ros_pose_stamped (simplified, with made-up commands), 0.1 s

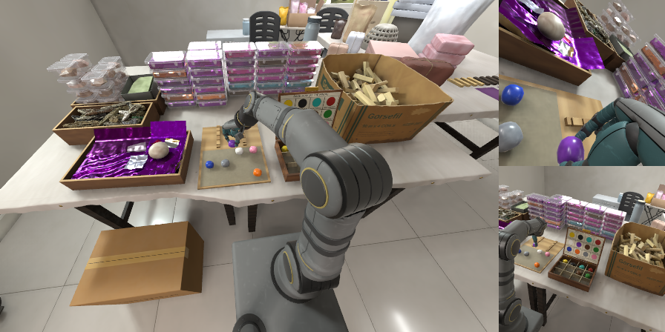R 492 150 84, 0 0 -100, 72 70 0, 17, tips 12 18 105, 13 58 106, 6 37 55. Base. Camera 15 149 525, 62 -9 -78, -14 -99 0
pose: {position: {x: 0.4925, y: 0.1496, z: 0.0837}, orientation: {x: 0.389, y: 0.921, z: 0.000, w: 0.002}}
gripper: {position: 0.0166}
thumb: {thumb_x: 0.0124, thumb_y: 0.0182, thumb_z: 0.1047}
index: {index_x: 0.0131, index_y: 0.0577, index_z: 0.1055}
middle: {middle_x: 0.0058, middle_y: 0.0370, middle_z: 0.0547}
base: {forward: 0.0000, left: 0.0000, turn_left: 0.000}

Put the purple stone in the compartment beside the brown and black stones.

pose: {position: {x: 0.4746, y: 0.0748, z: 0.0885}, orientation: {x: 0.388, y: 0.922, z: 0.000, w: 0.000}}
gripper: {position: 0.0020}
thumb: {thumb_x: 0.0132, thumb_y: 0.0272, thumb_z: 0.1031}
index: {index_x: 0.0140, index_y: 0.0479, index_z: 0.1033}
middle: {middle_x: 0.0058, middle_y: 0.0370, middle_z: 0.0535}
